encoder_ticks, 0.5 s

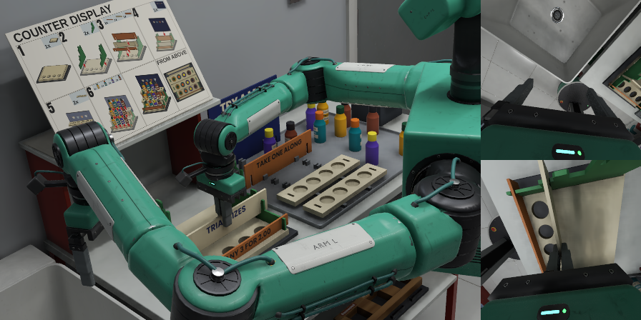R joints 82 26 -87 100 82 -91 9, 564 -60 85, 0 -1 -100, 90 -43 0, 4. L joints 99 53 -83 92 -84 103 -140, 617 344 259, 0 0 -100, 0 -100 0, 110. Torso joints 633. Base. Camera 35 1181 939, 32 -83 -46, -94 -32 -8
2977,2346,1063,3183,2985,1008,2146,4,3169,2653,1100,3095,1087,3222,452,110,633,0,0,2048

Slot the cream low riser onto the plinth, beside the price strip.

2969,2346,1059,3182,2976,1015,2145,0,3169,2653,1100,3094,1087,3222,452,110,633,0,0,2048
